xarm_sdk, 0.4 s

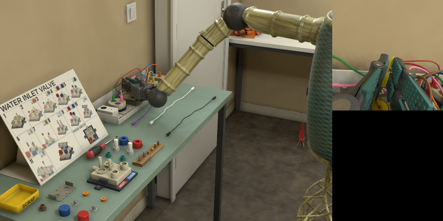R 1063 -264 87, 91 -42 0, -42 -91 0, 10. Base. Camera -23 1583 906, 39 -82 -41, -90 -43 0
arm.set_servo_cartesian([1063.2, -264.4, 87.1, 120.4, -89.9, 34.6])
arm.set_gripper_position(76)
base.move(0.0, 0.0, 0.0)

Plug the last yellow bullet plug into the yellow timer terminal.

arm.set_servo_cartesian([1045.0, -257.7, 88.2, 39.5, -89.8, 115.4])
arm.set_gripper_position(0)
